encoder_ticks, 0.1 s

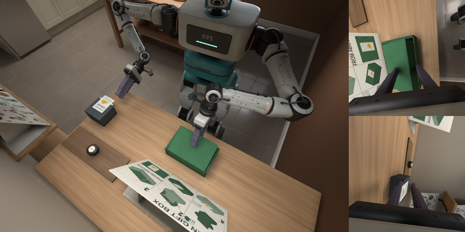R joints 93 92 -146 138 -42 -60 28, 432 -366 105, 95 -8 -30, 30 -3 95, 31. L joints 76 38 -79 115 62 -90 -21, 481 124 106, 34 -2 -94, -94 8 -34, 65. Torso joints 390. Base. Camera 824 215 850, -46 -28 -84, -47 88 -3
3102,3092,386,3619,1565,1368,2365,31,2913,2475,1153,3352,2759,1018,1814,65,390,0,0,2048

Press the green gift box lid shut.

2927,3212,537,3583,1434,1474,2458,31,2939,2448,1159,3274,2868,991,1767,70,389,0,0,2048
